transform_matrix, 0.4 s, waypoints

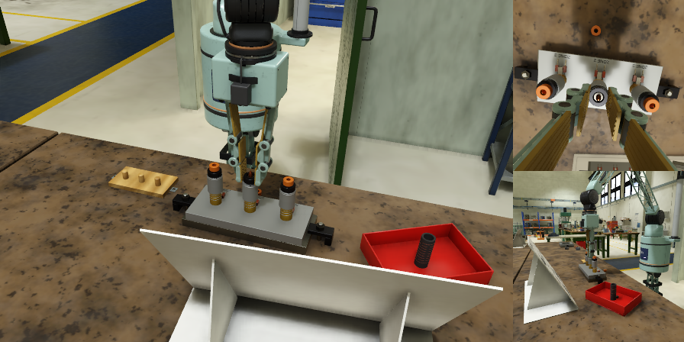R 780 306 140, 0 0 -100, 1 100 0, 27. Camera 1493 549 624, -80 -26 -54, -32 95 1
matrix: -1.000 0.006 -0.004 0.780 0.006 1.000 0.003 0.306 0.004 0.003 -1.000 0.140; gripper: 0.027

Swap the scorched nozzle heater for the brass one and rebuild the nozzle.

matrix: -0.776 0.631 0.000 0.780 0.631 0.776 0.003 0.306 0.002 0.003 -1.000 0.140; gripper: 0.017
